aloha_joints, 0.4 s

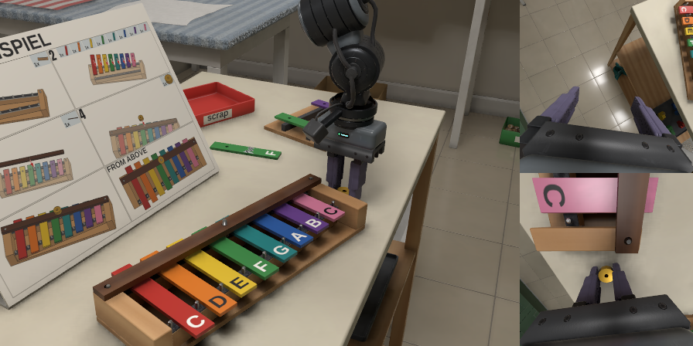R joints 36 55 -73 96 -61 -30 -75, 357 -322 13, 0 0 -100, 22 -98 0, 25. L joints 86 31 -118 113 -48 -35 -32, 456 93 164, 40 -15 -91, -26 -97 5, 94. Torso joints 530. Base. Camera 1030 160 474, -63 -62 -47, -71 70 2
[1.498, 0.543, -2.053, 1.971, -0.834, -0.616, -0.556, 1.00, 0.633, 0.968, -1.278, 1.670, -1.073, -0.527, -1.308, 0.26, 0.530, 0.000, 0.000, 0.000]

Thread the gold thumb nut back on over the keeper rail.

[1.498, 0.543, -2.053, 1.971, -0.834, -0.616, -0.556, 1.00, 0.634, 0.970, -1.276, 1.676, -1.077, -0.528, -1.303, 0.00, 0.530, 0.000, 0.000, 0.000]
